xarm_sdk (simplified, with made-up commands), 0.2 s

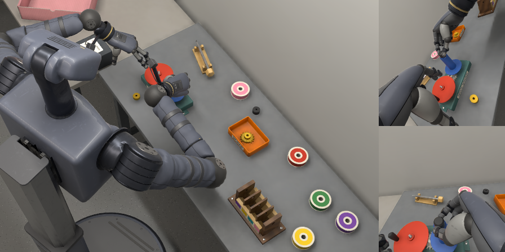R 541 47 152, 39 58 -71, 83 -55 0, 9, tips 15 29 124, 15 61 126, 7 45 62, -10 43 56, -22 41 51. L 489 205 163, 2 -10 -99, -50 86 -10, 96, tips 15 12 123, 24 -106 124, 6 -106 126, -10 -40 66, -22 -39 60. Base. Camera -386 -749 1732, 43 33 -84, 62 -79 0
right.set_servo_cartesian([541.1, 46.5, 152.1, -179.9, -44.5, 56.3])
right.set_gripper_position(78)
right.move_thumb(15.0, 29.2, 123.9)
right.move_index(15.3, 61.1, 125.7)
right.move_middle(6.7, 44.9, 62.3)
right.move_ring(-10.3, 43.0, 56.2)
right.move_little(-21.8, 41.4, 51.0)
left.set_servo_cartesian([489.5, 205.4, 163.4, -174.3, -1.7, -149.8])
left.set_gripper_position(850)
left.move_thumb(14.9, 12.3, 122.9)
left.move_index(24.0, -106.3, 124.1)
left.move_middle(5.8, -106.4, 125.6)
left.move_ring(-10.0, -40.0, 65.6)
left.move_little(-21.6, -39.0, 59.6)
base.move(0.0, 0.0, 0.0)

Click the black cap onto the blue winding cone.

right.set_servo_cartesian([540.9, 46.3, 152.2, -179.9, -44.5, 56.3])
right.set_gripper_position(0)
right.move_thumb(15.5, 38.2, 120.9)
right.move_index(16.9, 51.6, 122.2)
right.move_middle(6.7, 45.0, 62.3)
right.move_ring(-10.7, 42.6, 55.8)
right.move_little(-21.4, 41.4, 50.9)
left.set_servo_cartesian([487.6, 204.0, 159.2, -174.6, -1.7, -149.6])
left.set_gripper_position(734)
left.move_thumb(14.9, -1.2, 123.9)
left.move_index(24.0, -94.6, 125.1)
left.move_middle(5.8, -96.9, 124.6)
left.move_ring(-10.0, -40.0, 65.7)
left.move_little(-21.1, -39.0, 59.0)
